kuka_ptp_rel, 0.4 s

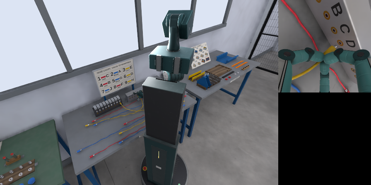R joints -47 17 76 36 -88 36, 358 418 45, 31 53 -79, 95 -10 31, 3, tips 0 -10 138, 6 4 134, -10 6 138. Torso joints 799. Base. Camera -661 -160 1030, 69 39 -62, 43 -90 -8

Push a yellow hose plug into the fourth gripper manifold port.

PTP_REL {A1 -0.19, A2 2.35, A3 -3.55, A4 0.02, A5 1.09, A6 -0.57}
GRIP(0.0)
